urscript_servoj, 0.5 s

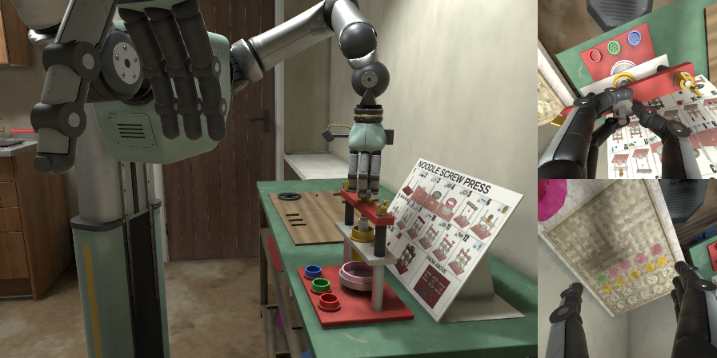R joints 4 138 -10 102 -73 46 13, 376 -545 440, 0 0 -100, 0 100 0, 126, tips 0 -75 145, 23 74 147, 0 74 147, -23 74 147. L joints 121 22 -119 112 -64 21 88, 473 92 251, -1 1 -100, -1 100 1, 24, tips 0 15 143, 23 -2 141, 0 -26 147, -23 -2 141. Torso joints 749. Base. Camera 556 -786 469, -32 92 -22, 94 33 -1
servoj([0.0750, 2.4155, -0.1820, 1.7803, -1.2787, 0.8038, 0.2189]) # right
rq_move(0) # right
set_thumb([0.000, -0.075, 0.145]) # right
set_index([0.023, 0.074, 0.147]) # right
set_middle([0.000, 0.074, 0.147]) # right
set_ring([-0.023, 0.074, 0.147]) # right
servoj([2.1115, 0.3763, -2.0753, 1.9603, -1.1243, 0.3587, 1.5420]) # left
rq_move(207) # left
set_thumb([0.000, 0.015, 0.143]) # left
set_index([0.023, -0.002, 0.141]) # left
set_middle([0.000, -0.026, 0.147]) # left
set_ring([-0.023, -0.002, 0.141]) # left
set_torso([0.749])
set_base([0.000, 0.000, 0.0000])

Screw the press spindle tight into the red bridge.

servoj([0.0804, 2.4150, -0.1860, 1.7816, -1.2797, 0.8039, 0.2161]) # right
servoj([2.1983, 0.3159, -2.1925, 1.9591, -0.9844, 0.4088, 0.4825]) # left
rq_move(237) # left
set_thumb([0.000, -0.005, 0.134]) # left
set_index([0.023, -0.003, 0.142]) # left
set_middle([0.000, -0.006, 0.141]) # left
set_ring([-0.023, -0.002, 0.142]) # left
set_base([0.000, 0.000, -0.0001])
